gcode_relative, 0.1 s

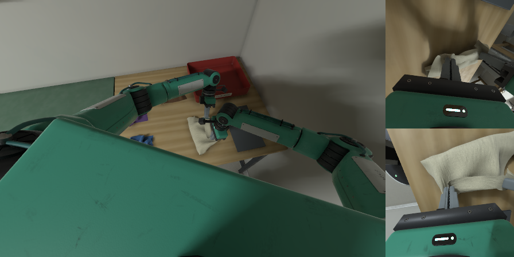R 460 25 62, -9 16 -98, 87 50 0, 2. L 573 90 65, -49 -10 -86, -76 -44 48, 2. Base. Head 18 62. Camera 118 20 778, 44 15 -88, 31 -95 0

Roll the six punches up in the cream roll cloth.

T1 G91 G1 X0.8 Y-1.0 Z-5.4 A0.2 B0.1 C-0.2 S3.6
T2 G91 G1 X0.4 Y-1.6 Z-5.8 A0.3 B-0.1 C0.0 S4.5
